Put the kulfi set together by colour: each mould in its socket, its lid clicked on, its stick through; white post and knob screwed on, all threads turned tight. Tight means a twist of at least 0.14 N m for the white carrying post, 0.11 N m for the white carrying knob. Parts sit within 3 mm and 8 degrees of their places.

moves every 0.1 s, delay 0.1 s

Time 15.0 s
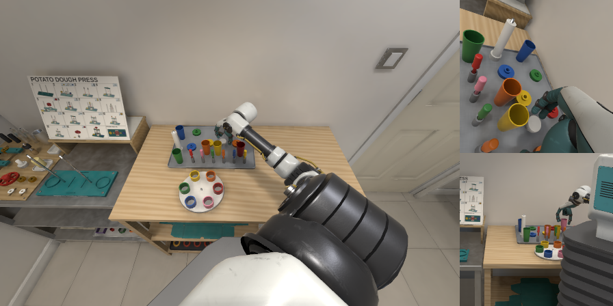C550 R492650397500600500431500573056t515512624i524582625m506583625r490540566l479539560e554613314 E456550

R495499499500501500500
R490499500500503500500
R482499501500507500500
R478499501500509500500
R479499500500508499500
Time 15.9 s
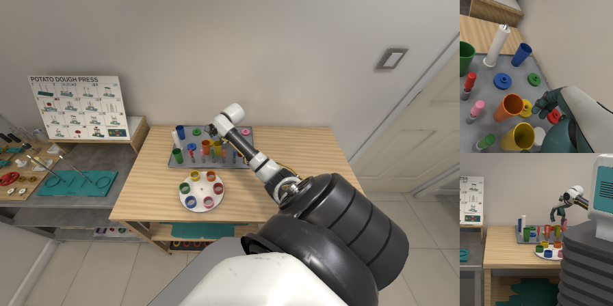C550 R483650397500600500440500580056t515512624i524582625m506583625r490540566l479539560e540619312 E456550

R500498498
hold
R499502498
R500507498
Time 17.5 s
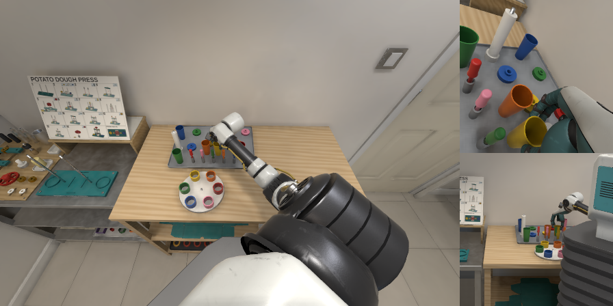C550 R483659397500600500441500581037t515519624i524572626m506571625r490540566l479539560e538621309 E456550

Rt501513498i499497499m500498499r500500497l501500498
R499497499t502515498i499494499m500495499l501500497
R499489499t501513498r500500497
R499479499i499492498m500493498r500500497l501500497
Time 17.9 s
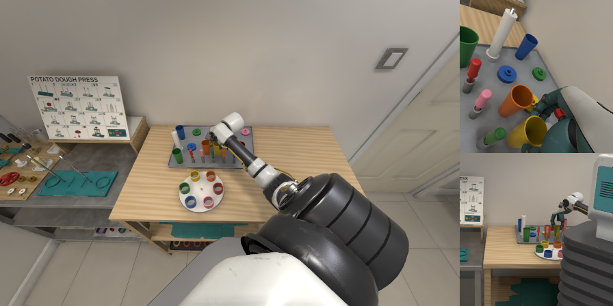C550 R483659397500600500441500581036t515521624i524572625m506571625r490540564l479539558e538621309 E456550

R500470499i499491498r500500497
R500467499r500500497l500500498
R500465499499500500500r500500497l500500498
R500464498
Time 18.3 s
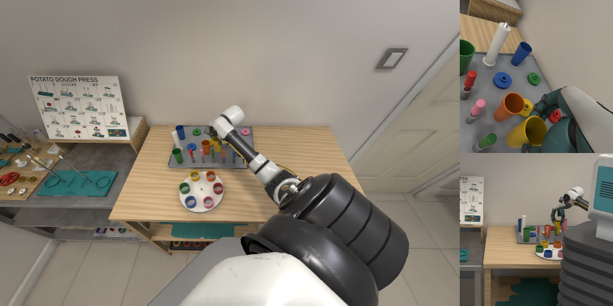C550 R483650397500600501441499581035t515520624i524571625m506571625r491540560l479539555e540619312 E456550

R498463496t501513498i499493499r500501498l500501498
R494466491500499500500
R489470483500498500500
R484475474500497500500r499501499l500501499
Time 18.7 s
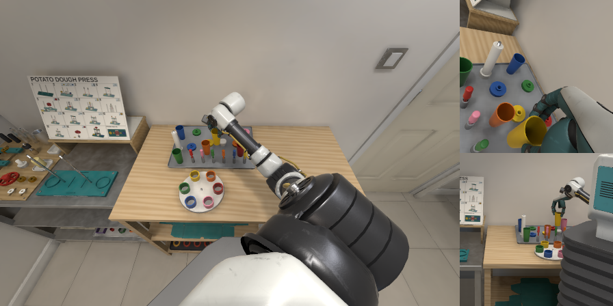C550 R482637396500600500441500581035t515520624i524571626m506571625r491541558l479540552e541616316 E456550

R478483466500497500500
R475491461500497499500
R473498459500496499500t502513497r500501499l500501499
R473504458500496500500
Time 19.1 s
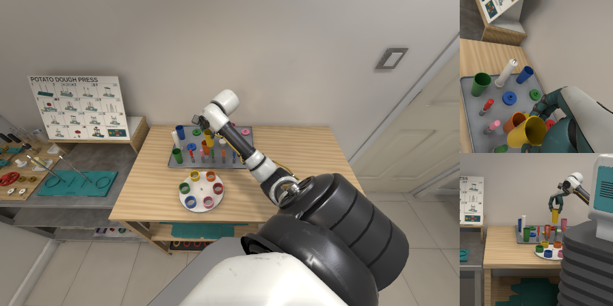C550 R474630384500600500438500578035t515520624i524571626m506571625r490541557l478541551e535620312 E456550

R473513459499496500500
R474520459499496500500
R476525463500496500500
R480527469500497500500
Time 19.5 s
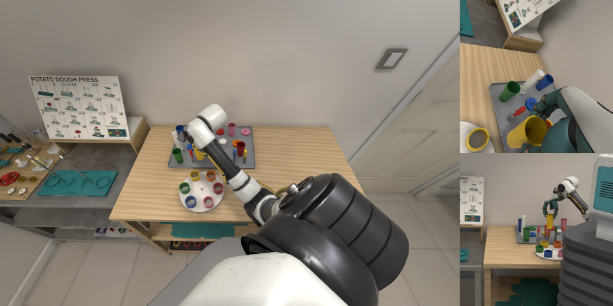C550 R465633371500600500434500575035t516521624i524571626m506571625r490542556l478542551e521628298 E456550

R486527478
R491524486500498500500
R496514493
hold
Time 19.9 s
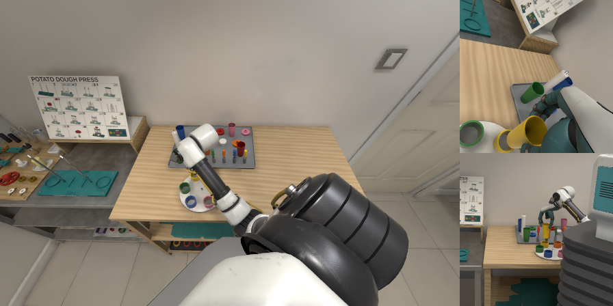C550 R458645360500600500431500573035t516521624i524571626m506571625r490542556l478542551e515632285 E456550

hold
hold
R499503499
R499508499
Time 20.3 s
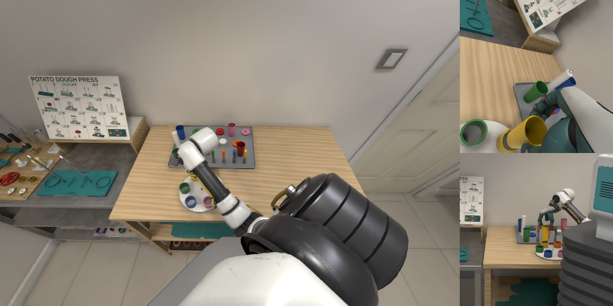C550 R458647359500600500431500572035t516521624i524571626m506571625r490542556l478542551e515633284 E456550

R500514499
R500515499t500513497r500501500
R500517499
R500516499
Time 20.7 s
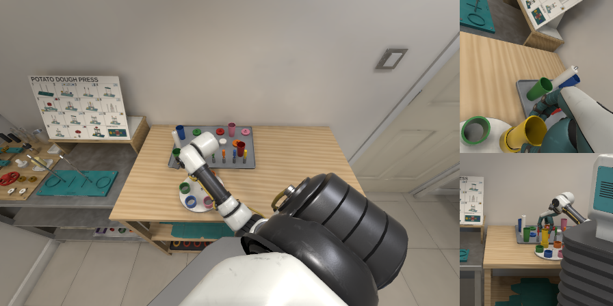C550 R458653359500600500431500572035t516521624i524571626m506571625r490543556l478542551e516633282 E456550

R499512499
R499508499
hold
R500501499
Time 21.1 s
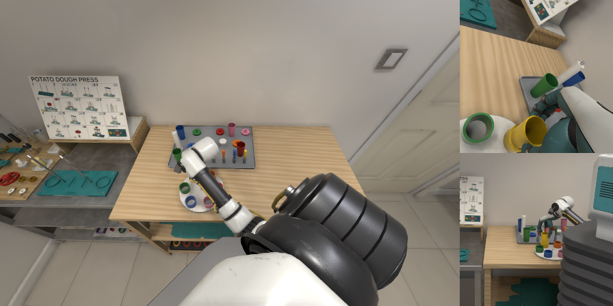C550 R458657359500600500431500572035t515520624i524571626m506571625r490543556l478542551e517634281 E456550

hold
R500500499
hold
Rt500506499i500496499m500497499
R500499499t499500500i500499500m500499500
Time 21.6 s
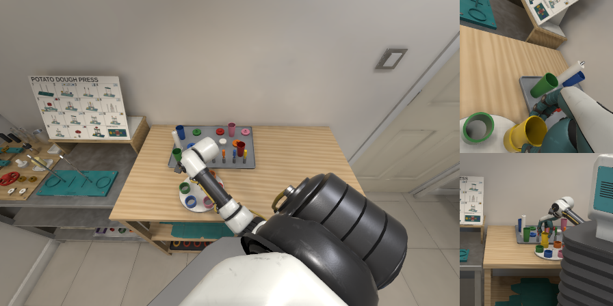C550 R458657359500600500431500572035t515520624i524571626m506570625r490543556l478542551e518634281 E456550

R500498499t500498500i500502500m500502500
R499497499t500497500i500505500m500505500
R499492499t500491500i500513500m500512500r500499502l500499501
R499483499t500492500i500510500r500500504l501498505
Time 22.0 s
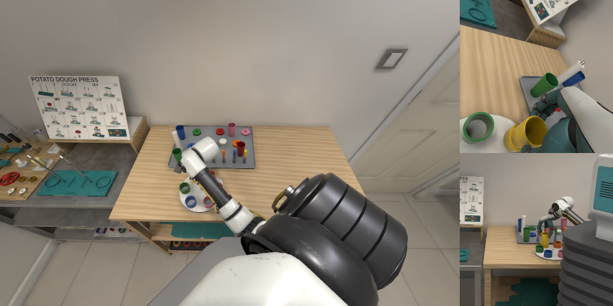C550 R458657359500600500431500572042t515517624i524574626m506574625r490543556l478542551e518634281 E456550

R498477501t500496500m500506500r500499504l500499504
R494477505500499500500i500501500r500497504l501498504
R487482513500497500500r500498504l500499504
R479487522500494499500r500499505l501499504
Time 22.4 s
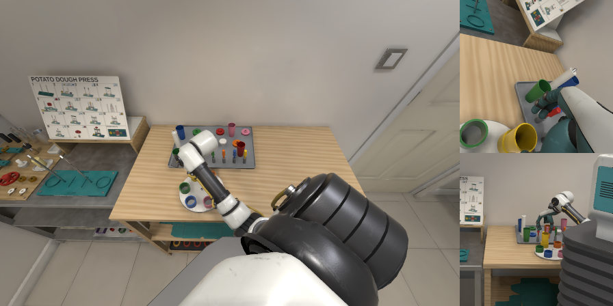C550 R456650361500600500430500572056t515511624i524583626m507582625r490540561l479539556e515633283 E456550

R470492531500492499500
R463497538500491500500
R462501539500490501500
R466503536501491501500
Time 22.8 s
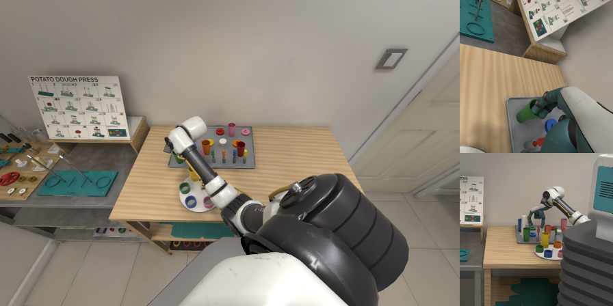C550 R445648374500600499423501564056t515511624i524583626m507582625r490540566l479539559e506627295 E456550

R474504527501493500500
R482504517501495500500
R490503508
hold
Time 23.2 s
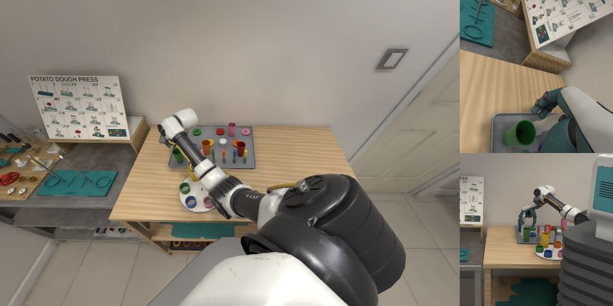C550 R436650384501600499417501556056t515511624i524583626m507582625r490540566l479539559e498618306 E456550

hold
R500498499
hold
R500499499
R500504499
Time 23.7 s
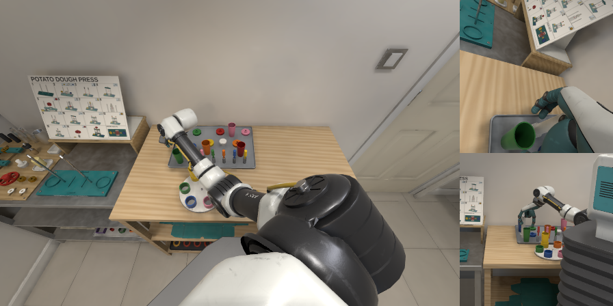C550 R435650384500600500417500556056t515511624i524583626m507582625r490540566l479539559e497618306 E456550

R500510499
R500515499
R500515499t500505500i500495499m500495500
R500514499
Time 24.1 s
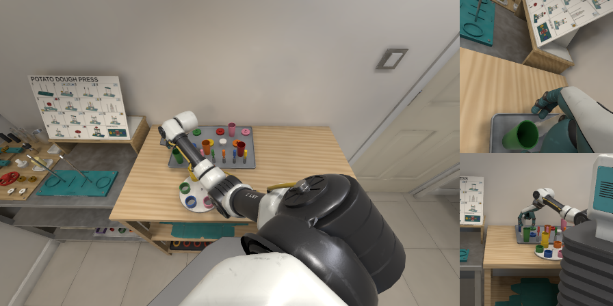C550 R435654385500600500417500556056t515511624i524583626m507582625r490540566l479539559e497618306 E456550

R500510498t500505500i500495500m500495500
R500506498t500504500i500495500m500495500
Rt500504500m500495500
R500499499i500495500m500495500
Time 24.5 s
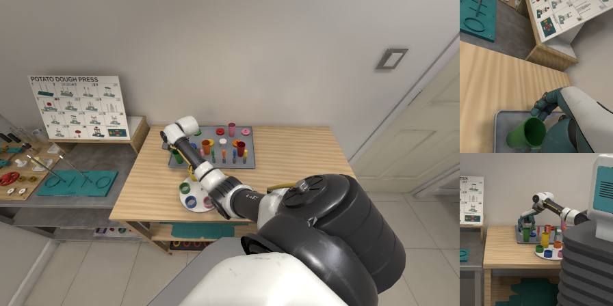C550 R435659384500600500417500556044t515517624i524576625m506576625r490540566l479539559e497619305 E456550

Rt500504500i500496500m500495500
Rt500499500i500496500m500495500
Ri500496500m500501500
Rt500502500i499500500m500499500
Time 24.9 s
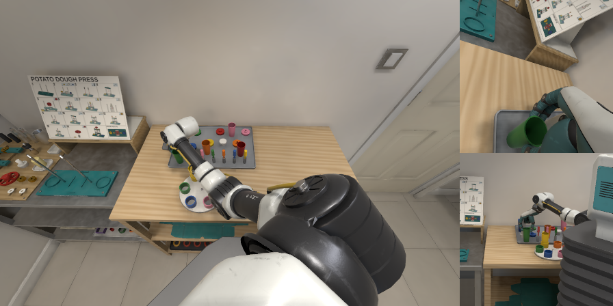C550 R435659385500600500417500556038t515518624i524571625m506571625r490540566l479539559e497619305 E456550

Rt501509499i500499500m500498499r500500499
Rt501514498i499497499m500494498r500500497l500500498
Rt501510499m500495499l501500497
R500497499i500495499m500494499r500500497
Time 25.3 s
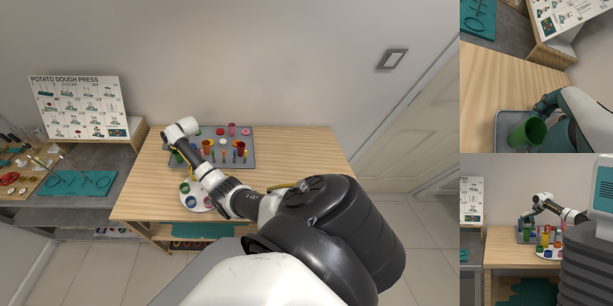C550 R435659385500600500417500556036t515520624i524571625m507571625r490540565l479539559e497619305 E456550

R500493499r500500497l501501497
R499488498r500500497
R499484493500498500500i499497499r500500497l500500498
R499482486500496500500t500510498r500500497l500500498
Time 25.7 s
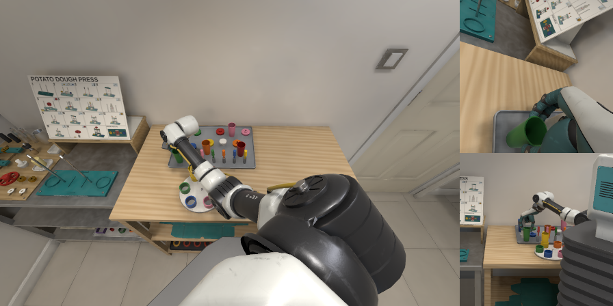C550 R435658385500600500417500556036t515519625i524570625m507571626r490540561l480540555e497618306 E456550

R499482474500493500500
R500481463500490500500
R504482452500485500500i500496500r499501498l500501499
R509483445500482500500m499494498
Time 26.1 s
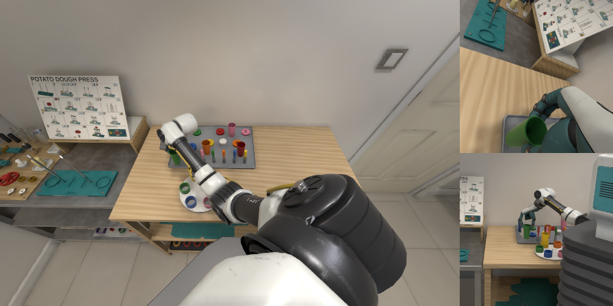C550 R435651376500600500413500549036t515520624i524571625m507571626r491540558l479540553e498621301 E456550

R517486442500481500500t500512498i500495499l500501499
R523489444499481500500t501513498i499494499m499493498r500502499l500501499
R525495452499483500500
R525499462499486500500
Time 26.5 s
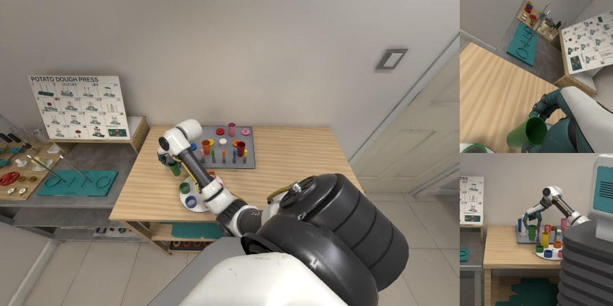C550 R440646355500600501404499527035t515520624i524570625m506571626r490541556l478541551e504628290 E456550

R519502474499490499500
R513503484499494499500
R506502492499497500500
R502501496t500509498i500497499m500495498
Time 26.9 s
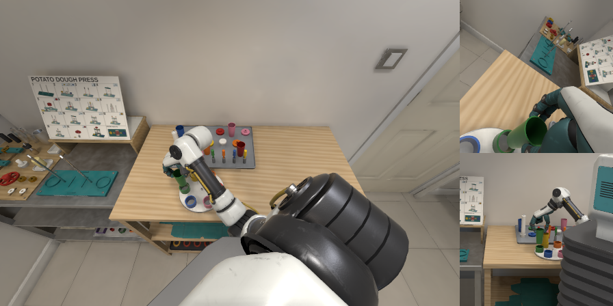C550 R448646344500600501401500512035t515520624i524570625m506571626r490542556l478541551e512632285 E456550

hold
R499499499
Rt500509499
hold
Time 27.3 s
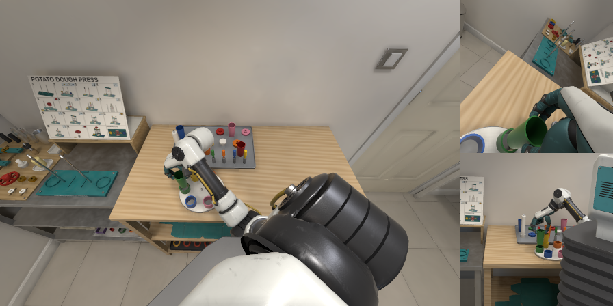C550 R448647343500600500401500511036t515520624i524570625m506571625r490542556l478541551e513632285 E456550

hold
R499503499
R498508500
R498513499500500499500
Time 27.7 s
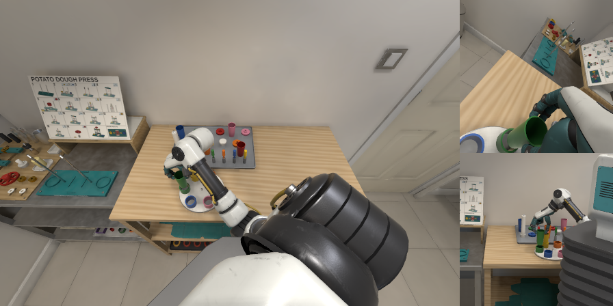C550 R448648343500600500401500511036t515520624i524570625m506571625r490542556l478541551e513632285 E456550

R499515499
R499517499
R500517499
R500512499
